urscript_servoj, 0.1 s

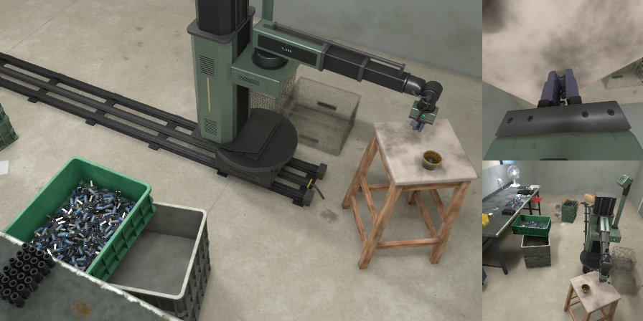R joints 4 143 143 0 -90 -94, 733 -48 683, 0 0 -100, -100 0 0, 13. Torso joints 396. Camera 703 -1642 2090, -28 59 -75, 90 44 1
servoj([0.0704, 0.143, 0.143, 0.0027, -1.5710, -1.6433])
rq_move(219)
set_torso([0.396])

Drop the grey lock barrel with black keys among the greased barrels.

rq_move(254)
set_torso([0.418])
